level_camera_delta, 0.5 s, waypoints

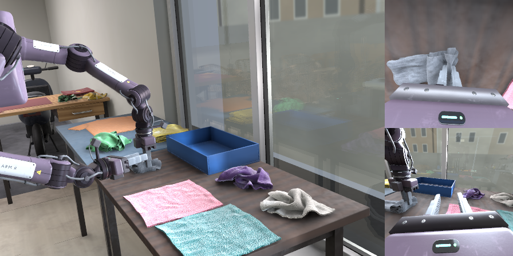R -210 398 1226, 78 0 63, 62 -14 -77, 42. L -222 511 1477, -1 100 0, 46 0 -89, 8. Base. Camera 544, -2 25 97, 100 8 0

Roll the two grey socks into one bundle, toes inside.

R500500500500500500500 L499490503500501500496 B500500500
